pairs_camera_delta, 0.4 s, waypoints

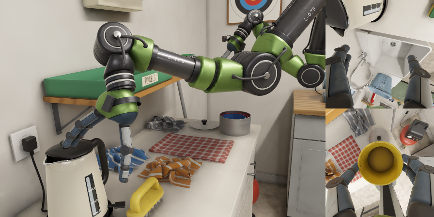R 308 -195 1250, -19 84 51, 76 -20 61, 90, tips 0 -53 146, 12 54 147, -12 54 147. L -137 100 545, -41 91 8, 83 40 -38, 126, tips 0 75 145, 12 -74 147, -12 -74 147. Base. Camera 482, -5 -96 -26

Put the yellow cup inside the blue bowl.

R: position x=+42 y=+155 z=+42 rotation rx=-3.6 ry=-1.9 rz=-3.8 grip=-15 thumb thumb_x=+0 thumb_y=+19 thumb_z=+0 index index_x=+0 index_y=-16 index_z=+0 middle middle_x=+0 middle_y=-16 middle_z=+0 | L: rotation rx=+0.0 ry=+0.0 rz=+0.1 | base forward=+0 left=+0 turn_left=+0.0
